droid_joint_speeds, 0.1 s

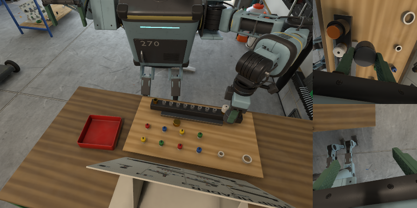R joints 42 112 30 129 -42 108 -131, 253 -350 324, 0 0 -100, 0 -100 0, 110. L joints 128 52 -97 102 97 -90 124, 512 281 118, 1 0 -100, 97 -26 1, 43. Torso joints 405. Base. Camera 942 42 629, -67 -5 -74, -7 100 -1

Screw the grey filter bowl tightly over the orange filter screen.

[0.01, -0.01, 0.00, 0.00, 0.00, 0.01, 0.00, 0.00, 0.23, 0.34, 0.11, 0.27, 0.15, -0.32, 1.77, 0.70, 0.000, 0.000, 0.000, 0.00]
